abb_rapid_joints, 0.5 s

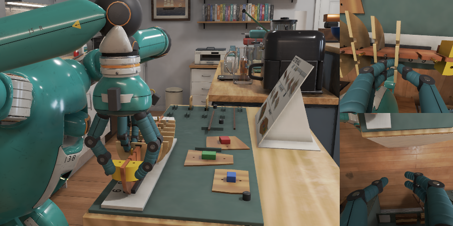R joints 114 108 -69 98 108 -103 20, 435 -466 166, 2 1 -100, 100 0 2, 34, tips 0 -26 145, 12 25 146, -12 25 147. L joints 139 14 -77 83 -70 93 9, 353 -165 102, 1 8 -100, 1 -100 -8, 1, tips 0 9 145, 12 -9 146, -12 -9 146. Torso joints 382. Base. Camera 596 -1004 384, -16 96 -23, 99 16 0
T_ROB_R: MoveAbsJ [113.9,108.1,-69.0,98.0,108.3,-103.4,19.6], vmax, fine, tool0;
T_ROB_R: g_MoveTo 34.4;
T_ROB_R: Set_thumb [0.0,-26.1,145.0];
T_ROB_R: Set_index [11.5,25.5,146.4];
T_ROB_R: Set_middle [-11.5,25.3,147.0];
T_ROB_L: MoveAbsJ [138.6,13.9,-77.0,82.8,-70.1,92.7,9.1], vmax, fine, tool0;
T_ROB_L: g_MoveTo 0.5;
T_ROB_L: Set_thumb [0.0,8.8,144.7];
T_ROB_L: Set_index [11.5,-8.8,146.1];
T_ROB_L: Set_middle [-11.5,-8.9,146.0];
Set_torso [381.6];
Set_base [0.0,0.0,0.0];

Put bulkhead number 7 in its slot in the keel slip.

T_ROB_R: g_MoveTo 34.2;
T_ROB_R: Set_thumb [0.0,-26.3,145.0];
T_ROB_R: Set_index [11.5,26.1,146.4];
T_ROB_R: Set_middle [-11.5,25.2,147.1];
T_ROB_L: MoveAbsJ [137.9,13.7,-77.6,83.4,-70.7,91.9,9.4], vmax, fine, tool0;
T_ROB_L: g_MoveTo 0.3;
T_ROB_L: Set_thumb [0.0,-2.2,139.6];
T_ROB_L: Set_index [11.5,1.2,141.6];
T_ROB_L: Set_middle [-11.5,0.7,141.9];
